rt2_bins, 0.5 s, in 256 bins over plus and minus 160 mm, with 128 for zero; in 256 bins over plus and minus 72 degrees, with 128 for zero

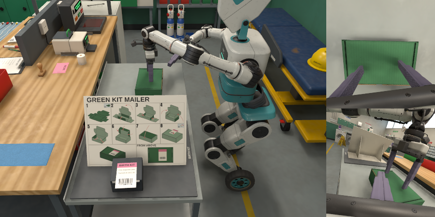R 447 -25 935, 44 89 -12, 89 -42 17, 0. L 563 34 895, 1 -1 -100, 17 -98 1, 105. Base. Camera 442 1328 1691, 3 -78 -63, -100 -3 0

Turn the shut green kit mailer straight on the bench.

0 128 128 128 128 128 128 255 127 128 111 128 129 127 0 128 128 128
